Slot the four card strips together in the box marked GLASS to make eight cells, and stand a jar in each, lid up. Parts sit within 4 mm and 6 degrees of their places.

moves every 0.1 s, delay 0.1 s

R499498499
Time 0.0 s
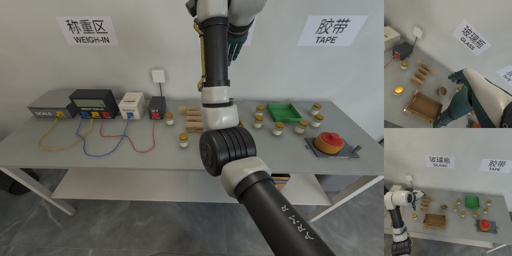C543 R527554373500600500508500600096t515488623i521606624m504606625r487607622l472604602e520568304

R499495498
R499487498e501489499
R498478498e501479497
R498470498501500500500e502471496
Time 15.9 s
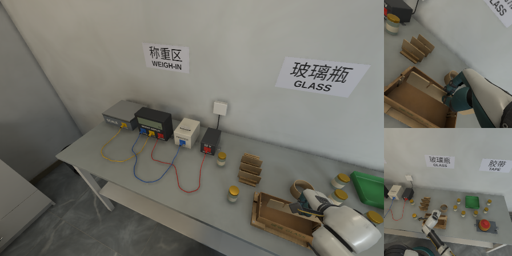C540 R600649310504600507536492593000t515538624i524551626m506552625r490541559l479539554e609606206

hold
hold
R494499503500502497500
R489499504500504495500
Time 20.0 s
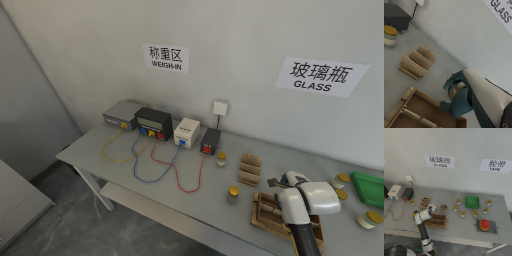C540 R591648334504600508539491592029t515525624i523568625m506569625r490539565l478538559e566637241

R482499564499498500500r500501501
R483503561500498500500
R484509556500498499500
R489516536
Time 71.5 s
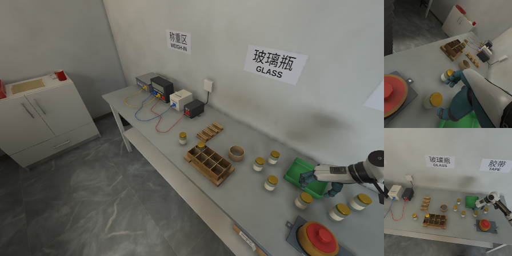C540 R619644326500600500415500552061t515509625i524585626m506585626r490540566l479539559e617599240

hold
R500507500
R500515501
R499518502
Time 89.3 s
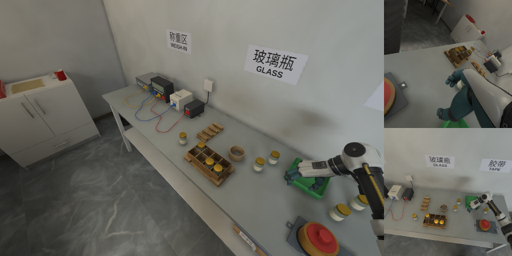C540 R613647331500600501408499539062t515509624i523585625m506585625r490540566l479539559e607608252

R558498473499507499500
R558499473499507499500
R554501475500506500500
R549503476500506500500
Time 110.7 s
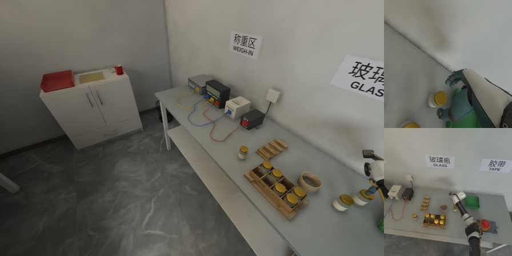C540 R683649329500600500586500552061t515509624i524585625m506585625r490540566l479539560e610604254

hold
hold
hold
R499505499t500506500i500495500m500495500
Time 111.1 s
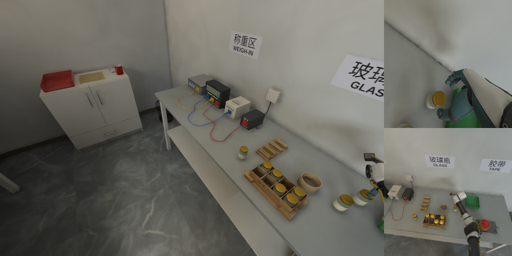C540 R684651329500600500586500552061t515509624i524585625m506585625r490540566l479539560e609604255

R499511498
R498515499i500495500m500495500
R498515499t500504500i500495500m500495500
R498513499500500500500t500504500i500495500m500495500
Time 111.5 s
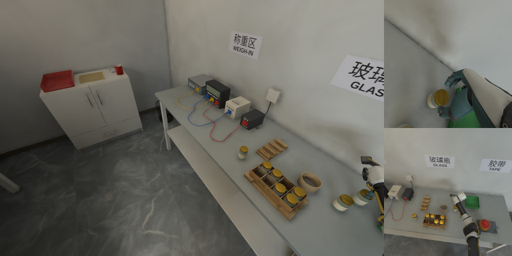C540 R684657329500600500586500552049t515515624i524578625m506579625r490540566l479539560e607605257

R498509499i500495500m500495500
R498504499t500504500i500495500m500495500
R498500499t500504500i500495500m500495500
Rt500499500i500495500m500495500
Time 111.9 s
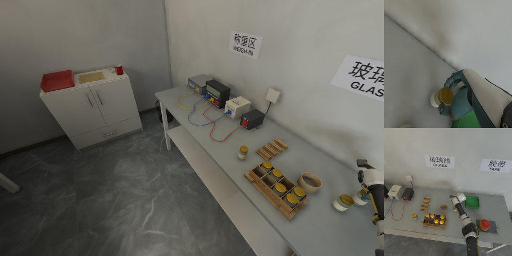C540 R684660329500600500586500552041t515518624i524573625m506573625r490540566l479539560e607606258

Rt500501500i500499500m500499500
Rt500509499i499497499m500497499r500500498l500500499
Rt501517497i499495499m500495498r500500497l501500497
Rt501519496i499492498m500493497
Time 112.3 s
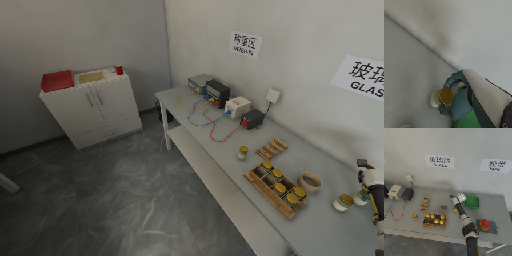C540 R684660329500600500586500552039t515518624i524572625m506572626r490540565l479539559e607606258

R498496499r500500497l501501497
R498488499t501512498i499493499m500493498r500500497l501500497
R499476499r500500497
R499459499r500500497l500500498
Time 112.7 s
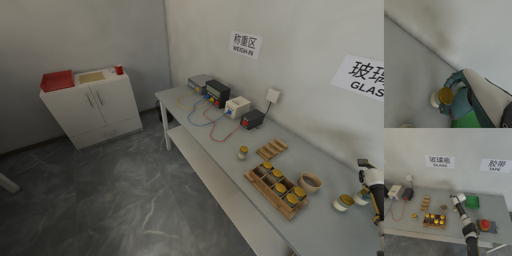C540 R684658329500600500586500552038t515519624i524572625m506572625r490540561l480539555e607606257

R497446499500501500500t501513498i499492499r500500497l500500498
R488443500500504500500t501515497i499491498m500492498l500500498
R475448503500508501500t501517497r500501498l500501498
R458465506500512501500t501518497i499490498m500491498
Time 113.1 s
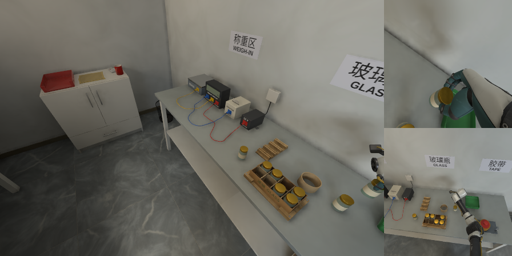C540 R682639329501600500587499549038t515519624i524572625m506571625r491540558l479539553e612602252

R445481509500514500500i499491498r499501498
R437493510500514500500r499501499l500501499
R436497511500514500500
R436499511499514501500
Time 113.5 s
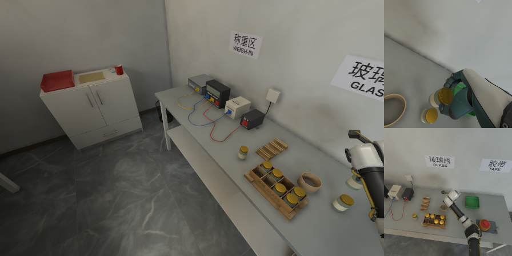C540 R658632333501600501595499530037t515519625i524572625m507571626r490541557l478541551e605610254

R435500511499514501500t502518496r500502499l500501499
R435499511500515501500
R434499511500515500500
R435499512500514500500
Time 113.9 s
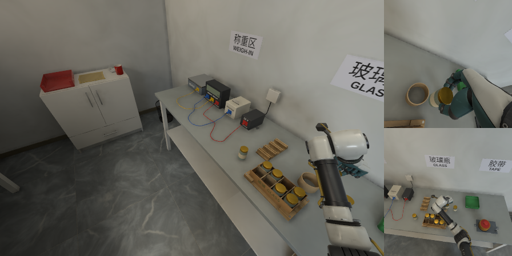C540 R637632337500600501599500513037t516519624i524572625m507571626r490543556l478542550e591618263

R436501511499514500500
R441508510499513501500
R450516508500512501500
R470521505500508500500
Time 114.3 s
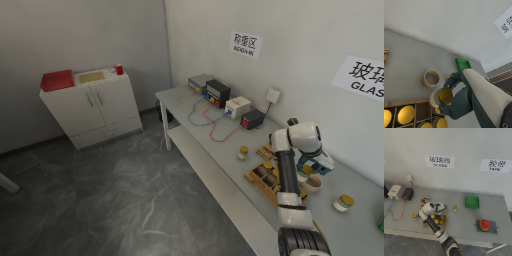C540 R614635342500600500600500494037t516519624i524572625m507571626r490543556l478542550e569623274

R487520501500504500500
R498512499
hold
R499499499
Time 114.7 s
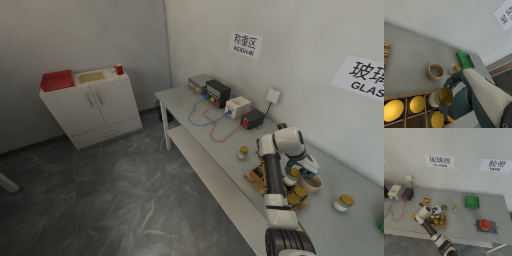C540 R608642343500600500599500489037t516519624i524572625m507571626r490543556l478542550e562625275

hold
hold
R498502499499500500500
R498507499498500500500
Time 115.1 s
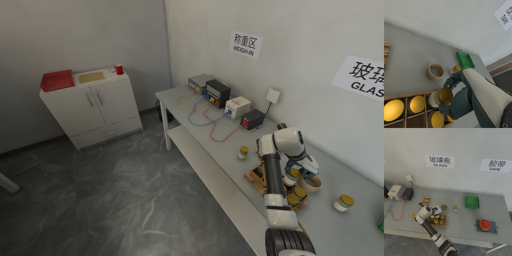C540 R608642343500600500599500489037t516519624i524572625m507571626r490543556l478542550e562625275

R499509500
R499508500
R499509499
R498512499
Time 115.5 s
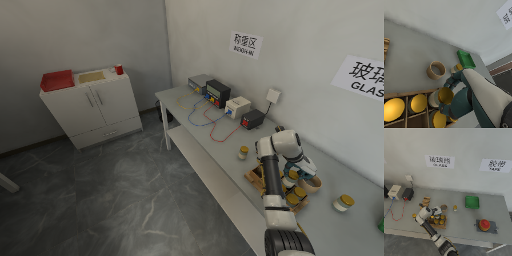C540 R608646343500600498599500489037t516519624i524572625m507571626r490543556l478542550e561625274

R499516499
R499519499
R499519499
R499518499
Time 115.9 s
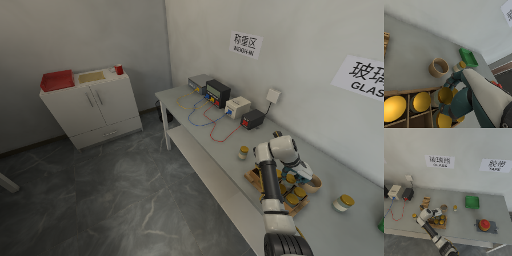C540 R608653343500600498599500489037t516519624i524572625m507571626r490543556l478542550e561626272

R499514499
R499510499
R499504500
R499501499
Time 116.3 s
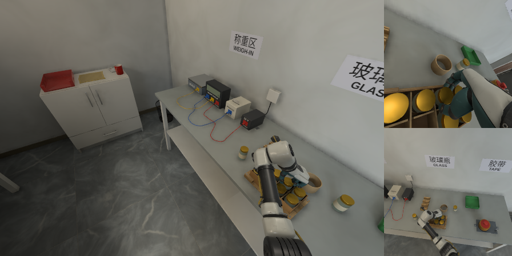C540 R608659343500600498599500489037t516519624i524572625m507571626r490543556l478542550e560628271

hold
hold
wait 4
R500499500t500509498i499495499m500496498
Rt499500500i500499500m500499500
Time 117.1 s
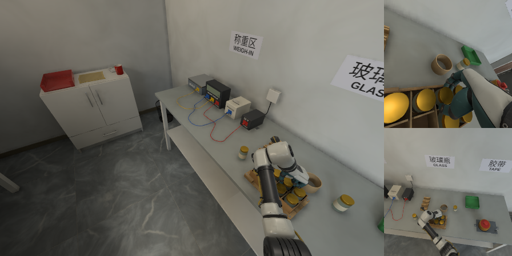C540 R608659343500600498599500489037t516519624i524572625m507571626r490543556l478542550e560628271

Rt500498500i500502500m500502500
R499497499t501497500i500505500m500505500
R499489499t501491500i500511500m500513500r500499502l500499501
R501480498t500490500i500512500m500513500r500500504l501498505
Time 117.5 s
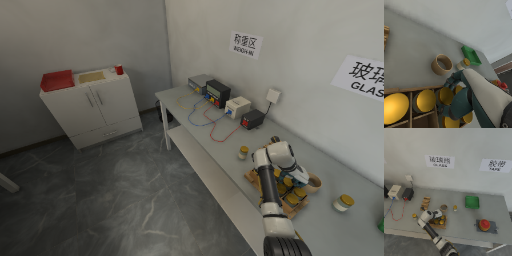C540 R608659343500600498599500489045t515516624i524575625m507575626r490543556l478542550e560627271

R513470494501499499500t499494500i500508500m500508500r500499504l500499504
R527468489501497500500r500497504l501498504
R542475484500496500500t500501500r500497504l500499504
R552487480500496500500r500499505l501499504
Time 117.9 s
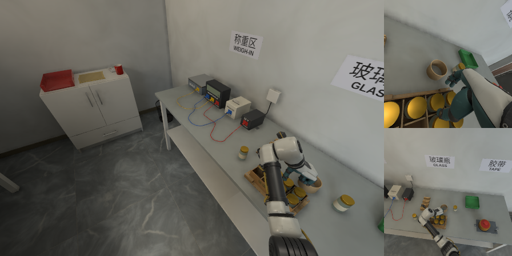C540 R616649340500600499600500491063t515508624i524585625m507585626r490541561l478539555e570626269

R556495478500496500500
R556497478501496500500r500500502
R556497478501496500500r500500501l500500501
R555498478501497499500
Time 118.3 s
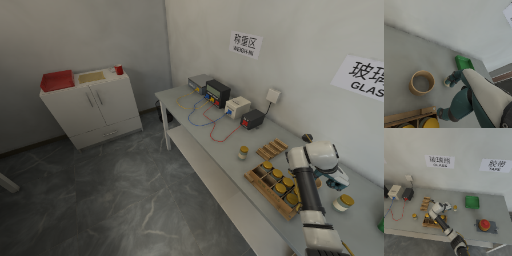C540 R634647333500600499600500496062t515509624i524585625m507585626r490540565l479539559e584624262

R552500480501497499500
R546504482500497500500
R530508488500498500500
R515510493
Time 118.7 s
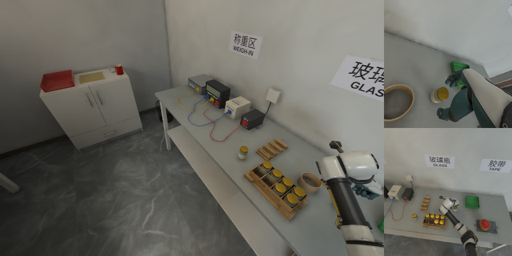C540 R655648325500600500600500501062t515509624i524585625m507585626r490540566l479539559e599617252

R503507498
hold
hold
R499498499
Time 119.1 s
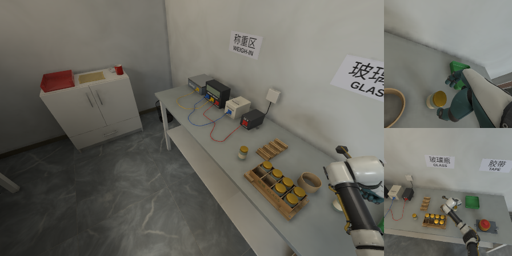C540 R659652324500600500600500501062t515509624i524585625m507585626r490540566l479539560e600616250

hold
R499501499t500505500i499495500m500495500
R498507498500499500500
R498513498t500505500i500495500m500495500
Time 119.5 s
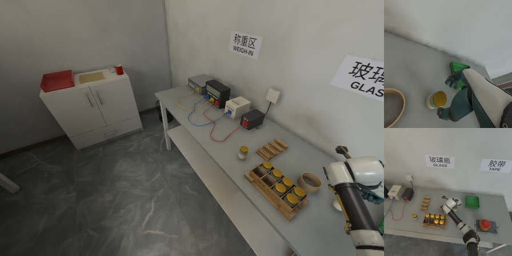C540 R659652324500600500600500501057t515511624i524583626m507583626r490540566l479539560e600616250

R499516498t500504500i500495500m500494500
R499514499t500504500i500495500m500494500
R499511499t500504500i500495500m500494500
R499507499t500504500i500495500m500494500
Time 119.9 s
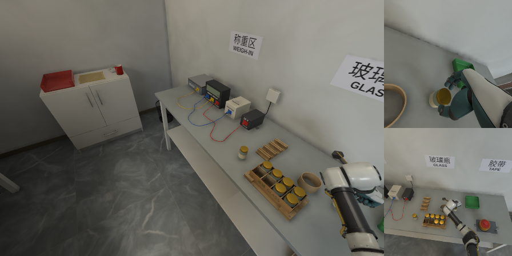C540 R659659323500600500600500502044t515517624i524576626m507575626r490540566l479539560e598618250

Rt500504500i500495500m500494500
Rt500499500i500494500m500499500
Rt500503499i500498499m500498499
Rt500511498i499497499m500495498r500500498l500501498
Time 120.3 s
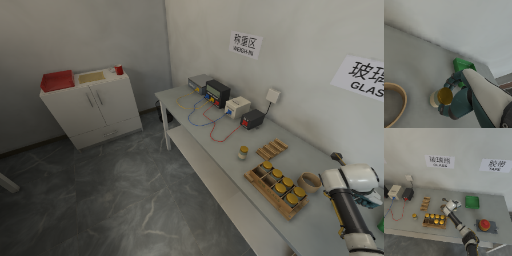C540 R659660323500600500600500502041t515516625i524572626m507572626r490540566l479539560e598619250

Rt501518497i499495499m499493498r500500497l501500497
Rt501513498i499495499m499494498r500500497l501501497
Rt501513498i500494499m500493498r500500497l501501497
R499493500i500493499r500500497
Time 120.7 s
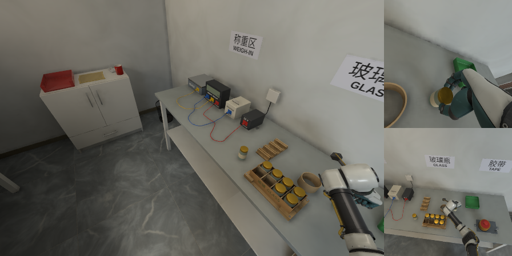C540 R659660323500600500600500502038t515519624i524572625m506571625r490540562l479540556e598619250

R499484500r500500497l500500498
R499468500t501514498i499493499r500500497l500500498
R499453499l500500498
R494444501501495500500t501516497i499492498m499492497r500501497l500501498
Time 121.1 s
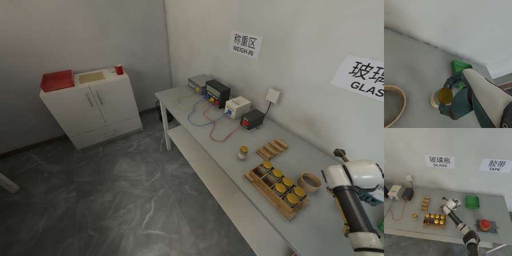C540 R659653323500600500600500502038t515519624i524572625m507571625r490540559l479540554e600617249

R485444504500487500500t501518496m499491497l500501498
R471456509500478500500
R456472514500472500500r499501499l500501499
R445488517500469501500
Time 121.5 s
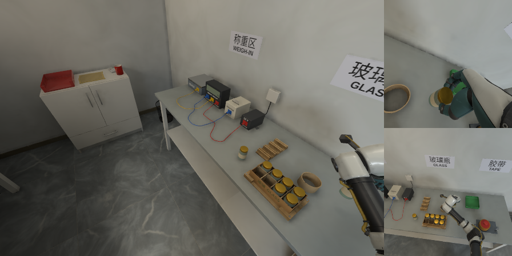C540 R652634326500600500597500522037t515519624i524572625m506571625r490541557l478541551e606611246

R442495519500469501500
R442498520500469500500r500502499
R442499520500469500500
R442498520500469500500
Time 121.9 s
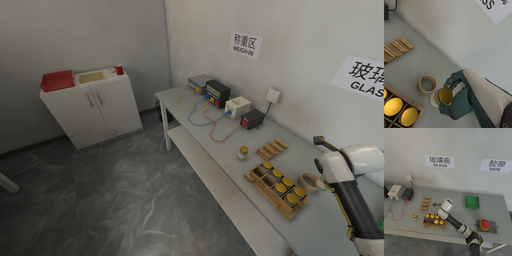C540 R630632334500600500580500561037t515519624i524572625m506571625r490543556l478542551e602617245

R441498520500468501500
R442498519500468501500
R442500519500469501500
R445504518501470500500
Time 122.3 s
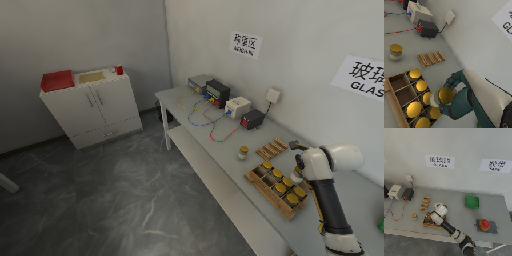C540 R607632341500600500547500588037t515519624i524572625m506571625r490543556l478542551e590624251

R450512516501471500500
R463518512500476500500
R481521505500487500500i498491498m501492498
R494516501500495500500
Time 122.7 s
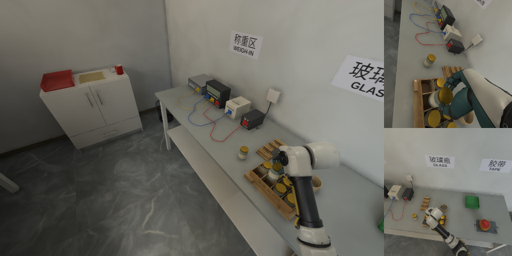C540 R590639348500600500512500599037t515519624i524572625m506571625r490543556l478542551e576630256

R499508498
R500500499
hold
hold
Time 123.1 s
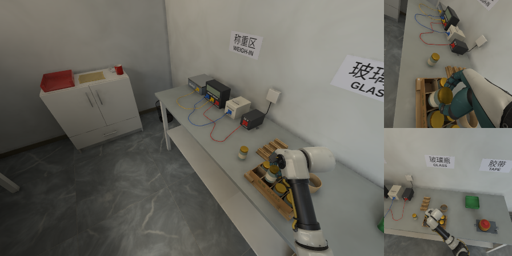C540 R590642348500600500511500599037t515519624i524572625m507571625r490543556l478542551e575631255

R499502500
R500507500500500499500
R500509499
R499508499
R499509499
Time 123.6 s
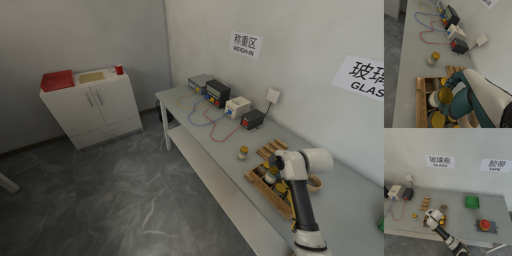C540 R590644348501600500511500599037t515519624i524572625m507571625r490543556l478542551e575631254

R499512499
R499516500
R498519499
R498520499
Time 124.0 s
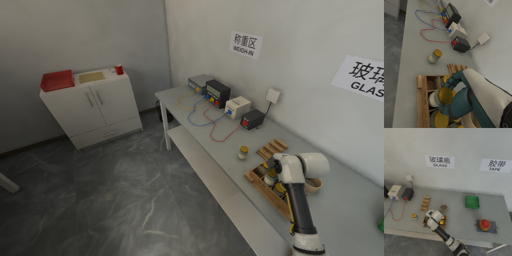C540 R590649348501600500511500599037t515519624i524572625m507571625r490543556l478542551e574632252

R499518499
R500515500
R499511499
R499505499
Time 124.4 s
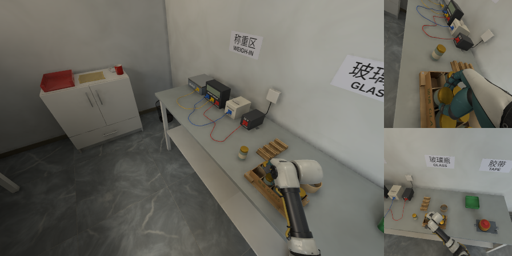C540 R590657348501600500511500599037t515519624i524572625m507571625r490543556l478542551e572633250

hold
R499498500
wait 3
R499499500t501513498i499493499m500493498
Rt500504500i500498500m500498500
Rt500499500i500501500m500501500
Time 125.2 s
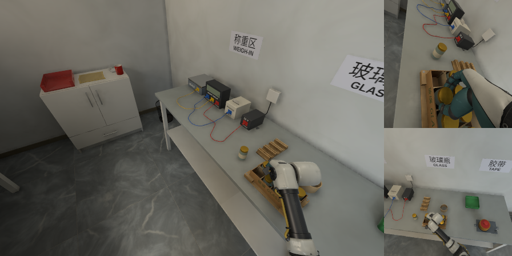C540 R590659348501600500511500599039t515518625i524572625m507572626r490543556l478542551e571634250

R499497499t500497500i500503500m500503500
R499488499t500496500i500505500m500505500
R498478503501499500500t500489500i500512500m500514500r500498504l501498503
R492469517501498500500t500492500i500510500m500511500l500499502
R486469533500497500500i500506500r500498507l501498505
